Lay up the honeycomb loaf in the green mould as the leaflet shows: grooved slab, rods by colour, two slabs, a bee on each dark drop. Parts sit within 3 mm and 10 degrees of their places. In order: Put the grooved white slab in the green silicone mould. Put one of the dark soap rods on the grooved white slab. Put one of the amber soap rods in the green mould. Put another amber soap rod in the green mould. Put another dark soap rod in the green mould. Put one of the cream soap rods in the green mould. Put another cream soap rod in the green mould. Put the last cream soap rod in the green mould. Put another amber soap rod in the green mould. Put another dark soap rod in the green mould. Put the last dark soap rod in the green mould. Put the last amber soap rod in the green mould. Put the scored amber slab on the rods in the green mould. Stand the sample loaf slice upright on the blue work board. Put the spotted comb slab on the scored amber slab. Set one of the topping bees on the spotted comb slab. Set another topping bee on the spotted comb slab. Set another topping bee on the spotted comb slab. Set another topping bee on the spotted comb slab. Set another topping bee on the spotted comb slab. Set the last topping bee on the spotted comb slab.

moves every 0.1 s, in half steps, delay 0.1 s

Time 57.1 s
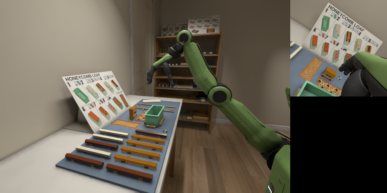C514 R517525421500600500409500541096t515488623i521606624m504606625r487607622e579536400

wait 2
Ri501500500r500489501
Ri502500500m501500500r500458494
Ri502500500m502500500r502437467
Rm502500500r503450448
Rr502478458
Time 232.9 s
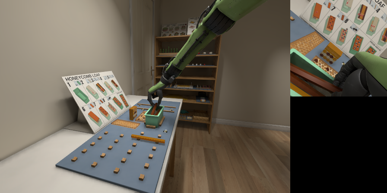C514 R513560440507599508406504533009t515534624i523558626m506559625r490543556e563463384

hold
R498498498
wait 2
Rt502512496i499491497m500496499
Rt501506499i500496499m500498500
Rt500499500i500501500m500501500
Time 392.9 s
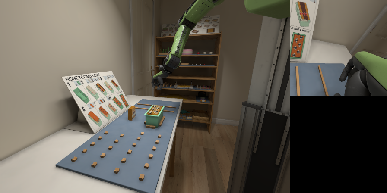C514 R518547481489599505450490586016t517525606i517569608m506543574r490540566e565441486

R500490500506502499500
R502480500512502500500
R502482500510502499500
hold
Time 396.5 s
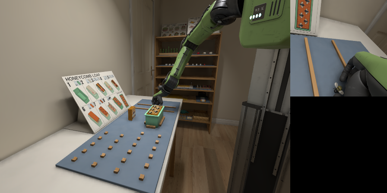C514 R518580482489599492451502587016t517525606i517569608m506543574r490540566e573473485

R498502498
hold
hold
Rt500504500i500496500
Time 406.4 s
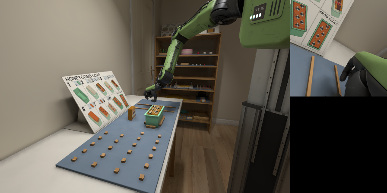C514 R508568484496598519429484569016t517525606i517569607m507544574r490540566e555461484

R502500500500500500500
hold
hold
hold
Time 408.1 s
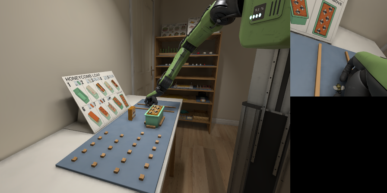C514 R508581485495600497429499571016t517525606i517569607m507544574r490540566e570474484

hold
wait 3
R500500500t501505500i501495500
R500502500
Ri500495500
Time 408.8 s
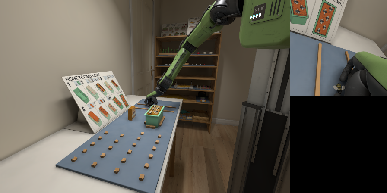C514 R508581485495600497429499571015t517526606i517568607m507544574r490540566e571475484

Rt500502500i500496500
Ri500496500
Rt500502500i501495500
Rt500503500i501495500
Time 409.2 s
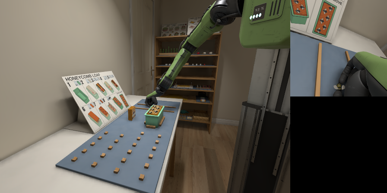C514 R508582485495600497429499571008t518530606i518562607m507544574r490540566e571476484

Ri500501500
Rt500501499i500499499r500500499
Rm500500497r500500497
Rt500501499i500496499
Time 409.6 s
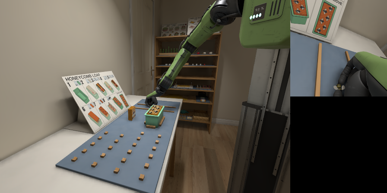C514 R508581485495600497429499571006t517531606i518561608m507544574r490540566e571476484

Ri500497499m500500497r500500497
Rt500502499m500500497r500501497
hold
hold
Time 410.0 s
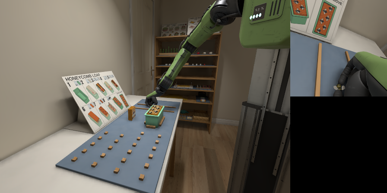C514 R508581485495600497429499571006t518531607i518560608m507544569r490541561e571476484

hold
R500488502
R498476500500500498500
R496468487502498498500
R496462469506498499500
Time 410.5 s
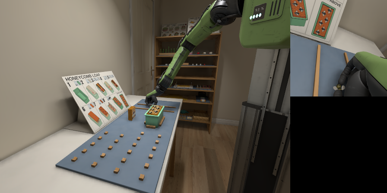C514 R508579485495600497429499571005t518532606i518560608m507544568r490541561e568471485

R499452441514500500500
R506444420520500502500
R515436413522500503500
R521432414520502502500
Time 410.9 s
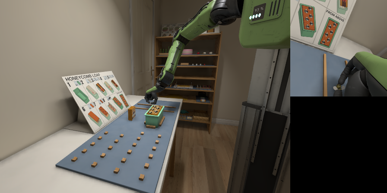C514 R508569474495600506429492570005t518532606i518560608m507544568r490541561e558463485

R525436412512504501500
R529444413504506499500
R529464415495506495500
R528488419487508492500
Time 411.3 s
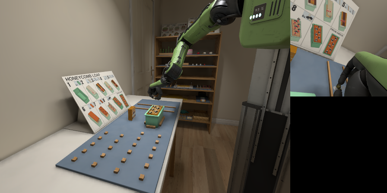C514 R513556456494599516431484571005t518532606i518560608m507544568r490541561e565472485

R522510436485508492500
R516522456487506494500
R509520477490504497500
hold
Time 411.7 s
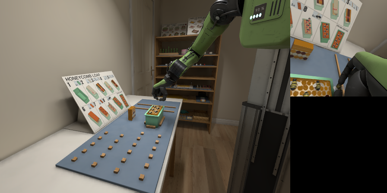C514 R519556443500600507434495575005t518532606i518560608m507544568r490541561e579490478

hold
hold
R500504502498500504500
R498508502493500505500
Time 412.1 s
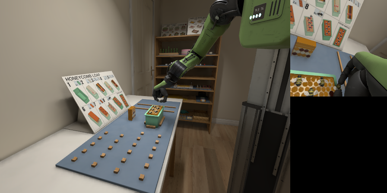C514 R519557442500600505435496576005t518532606i518560608m507544568r490541561e580492477

R498510502491498507500
R500510500489498507500
R502510498489500507500
R502510498489500505500
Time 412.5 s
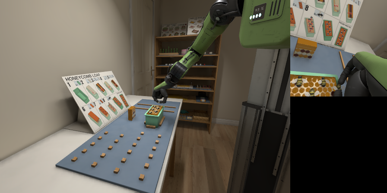C514 R518559442496600499434498575005t518532606i518560608m507544568r490541561e579487480

R502512498494500501500
R502514500498500498500
R500514498
R500512498500500498500
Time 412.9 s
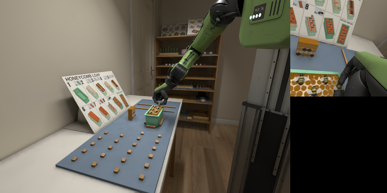C514 R519562442495600494435501576005t518532606i518560608m507544568r490541561e579485481

hold
hold
hold
Rt500501500i500499500
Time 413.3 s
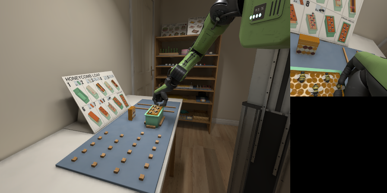C514 R519564441496600494435502576005t518532606i518560608m507544568r490541561e581488479

Rt500499500i500499500
Rt500498500i500502500
Rt500497501i500503500
Rt500498500i499504500m500500501r500500501
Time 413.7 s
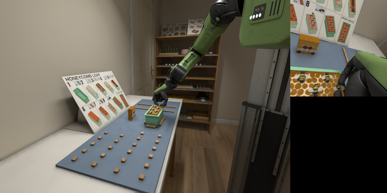C514 R519563441496600494435502576007t517530607i518561608m507544568r490541561e581488480

Rm500500503r500499503
Rt500500499m500500504r500499504
Rm500500504
Rr500500502
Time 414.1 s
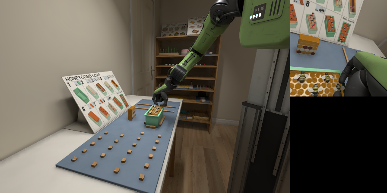C514 R519563441496600494435502576010t518529606i517564608m507544572r490540564e581488480

hold
Rr500500501
R500490500m499500501
R500474500501500504500
R502462500503500506500
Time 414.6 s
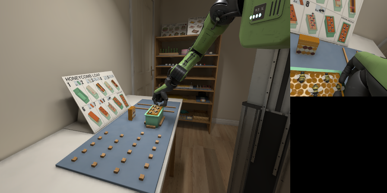C514 R519563441496600494435502576010t518529606i517565608m506544574r490540566e580487480

R502460500503500506500
R500470498
R500484498500500502500
hold
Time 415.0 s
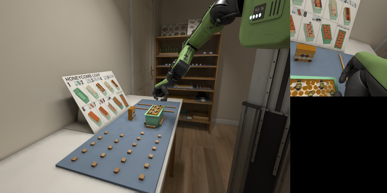C514 R519555442491600496434498576010t518529606i517565608m506544574r490540566e572477484

R502500500500500500500
hold
hold
hold
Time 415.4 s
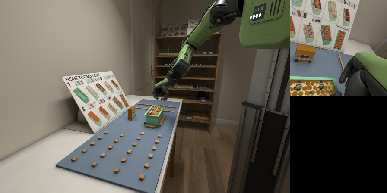C514 R519555442491600496435497576010t518529606i517565608m506544574r490540566e571476484

R498500500
hold
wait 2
R513496512508502497500t499492500i499508499
R529490526517506492500t498486503i498517504
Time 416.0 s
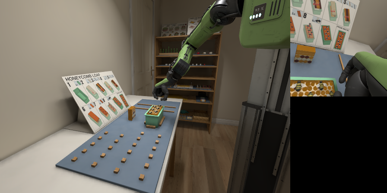C514 R519555442491599496435497576010t518529606i517565608m506544574r490540566e571476484

R543484542526508489500t497484511i497522515
R552482553530512486500t499480517i499525517
R556484555532514484500t500474513i500521510
R556486551532514482500t503478506i501512502
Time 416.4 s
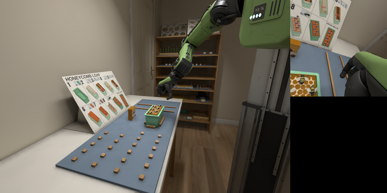C514 R527552451498599513439489578041t515511618i514590623m506544574r490540566e571474485

R545486544526512483500t500487500i501507499
R534488532520510488500t499495499i500504499
R518494518511506493500
hold
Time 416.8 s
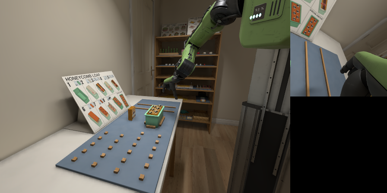C514 R537549461510594531444480580070t516489623i515604624m506544574r490540566e575475485

hold
hold
hold
hold
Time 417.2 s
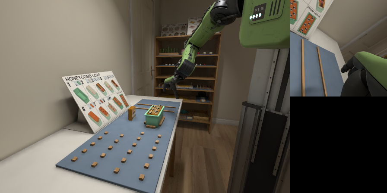C514 R538549462512594533445479580072t515488623i515606624m506544574r490540566e576476484

hold
hold
hold
hold
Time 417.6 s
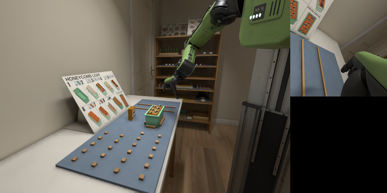C514 R538549462512594533445479580072t515488623i515606624m506544574r490540566e576476484

hold
hold
hold
hold
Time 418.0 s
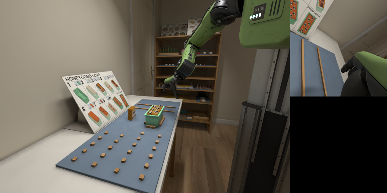C514 R538549462512594533445479580072t515488623i515606624m506544574r490540566e576476484

done
